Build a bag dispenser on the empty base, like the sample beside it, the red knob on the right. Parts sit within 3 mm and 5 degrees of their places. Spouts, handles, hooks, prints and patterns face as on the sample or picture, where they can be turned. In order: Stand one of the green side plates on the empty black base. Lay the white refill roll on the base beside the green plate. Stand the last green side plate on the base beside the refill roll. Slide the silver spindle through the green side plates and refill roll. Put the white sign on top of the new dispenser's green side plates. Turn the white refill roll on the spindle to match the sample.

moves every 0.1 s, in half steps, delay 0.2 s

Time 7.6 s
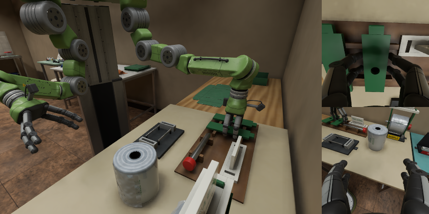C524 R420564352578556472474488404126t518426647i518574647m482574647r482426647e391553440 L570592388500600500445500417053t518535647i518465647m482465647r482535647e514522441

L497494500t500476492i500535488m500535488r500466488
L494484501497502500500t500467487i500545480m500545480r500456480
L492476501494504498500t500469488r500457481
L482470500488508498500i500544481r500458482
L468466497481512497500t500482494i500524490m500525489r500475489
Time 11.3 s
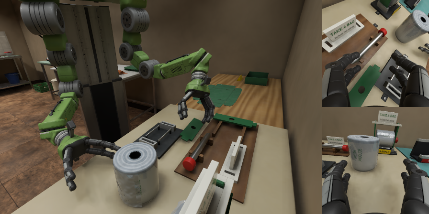C524 R452584337580515442443488419126t518426647i518574647m482574647r482426647e383560446 L530573383482577438404474496073t518545646i518456647m482455647r482545647e484542471

R549498520502524494500 L500512516518520491500
R543494520505524494500 L501512514518520494500
R536490522507522495500 L498512514518520494500
R531488523510522498500 L498512514518520491500
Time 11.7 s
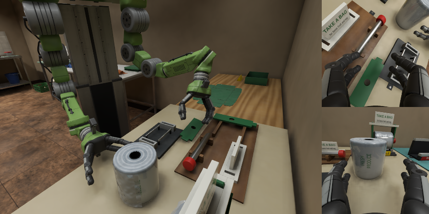C524 R462584340571512430431491428126t518426647i518574647m482574647r482426647e375560445 L530575386478584450403478507072t518544646i518456647m482456647r482543646e487540467

R522484521510520498500 L498512514518520491500
R513486519510518498500 L500512516516520493500
R508488515508514499500 L500512516516520493500
R505490512507508501500 L498514514518520494500
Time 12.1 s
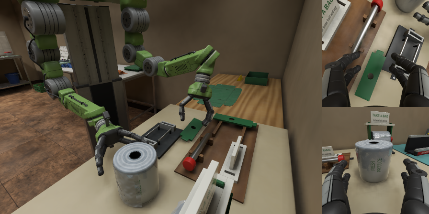C524 R469582344558515420419498441126t518426647i518574647m482574647r482426647e372554438 L530579389476591466404482520072t518544646i518456647m482456647r482543646e490537463

R502490507504504501500 L498512514519520493500
R500494503 L498512514518520491500
R499496502500502500500 L498512514516520493500
L500512516516520493500
